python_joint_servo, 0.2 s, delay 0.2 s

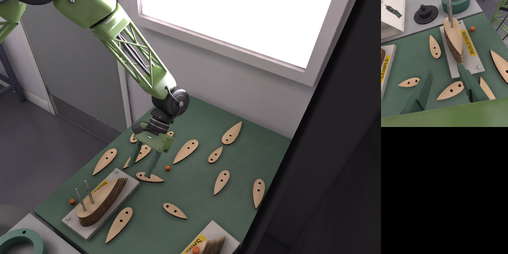R joints -4 45 104 -33 68 157, 747 -74 92, -44 -53 -72, -77 64 0, 56. Torso joints 605. Camera 816 -636 827, 11 71 -70, 99 -11 4
arm.servo_j([-0.069, 0.789, 1.820, -0.574, 1.183, 2.732])
arm.gripper.move(0.056)
torso.move(0.605)

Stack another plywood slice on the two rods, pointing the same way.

arm.servo_j([-0.091, 0.827, 1.641, -0.428, 1.110, 2.623])
